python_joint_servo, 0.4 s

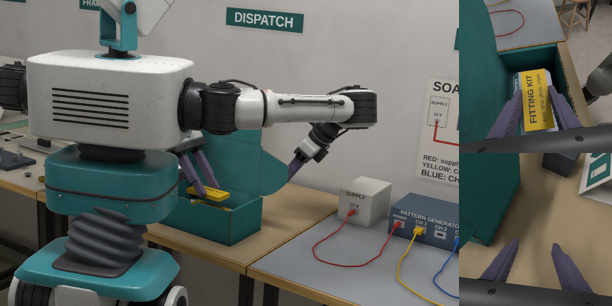R joints 91 64 -107 80 128 -62 -78, 513 -307 910, 10 56 -82, 98 -17 0, 62. L joints 77 17 -92 95 102 -54 -41, 364 -131 912, -22 -59 -78, -93 36 0, 48. Torso joints 385. Base. Camera -1219 -579 1495, 93 23 -28, 25 -97 5
right.servo_j([1.581, 1.117, -1.864, 1.403, 2.241, -1.083, -1.358])
right.gripper.move(0.062)
left.servo_j([1.348, 0.288, -1.604, 1.652, 1.776, -0.938, -0.715])
left.gripper.move(0.048)
torso.move(0.385)
base.move(0.000, 0.000, 0.000)

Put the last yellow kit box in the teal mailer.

right.servo_j([1.582, 1.118, -1.863, 1.403, 2.242, -1.086, -1.358])
left.servo_j([1.303, 0.265, -1.652, 1.590, 1.768, -0.889, -0.775])
left.gripper.move(0.062)
torso.move(0.384)
